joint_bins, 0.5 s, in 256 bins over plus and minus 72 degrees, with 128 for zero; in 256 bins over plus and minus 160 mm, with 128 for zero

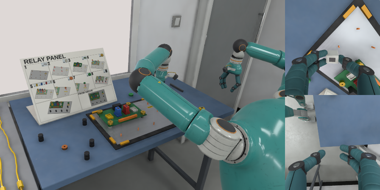R joints 111 98 -57 119 113 -101 52, 417 -311 119, 0 1 -100, 100 -1 0, 34, tips 0 -26 146, 12 25 146, -12 25 147. L joints 130 48 -78 81 104 -95 13, 565 67 90, 1 0 -100, -66 75 -1, 22, tips 0 19 144, 12 -20 146, -12 -19 146. Torso joints 349. Base. Camera -206 775 623, 70 -55 -46, -58 -81 8

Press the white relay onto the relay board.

128 128 128 128 128 128 128 67 128 128 128 128 128 128 128 128 128 126 151 122 128 130 129 171 15 128 128 128 128 128 128 128 128 128 129 128 128 128
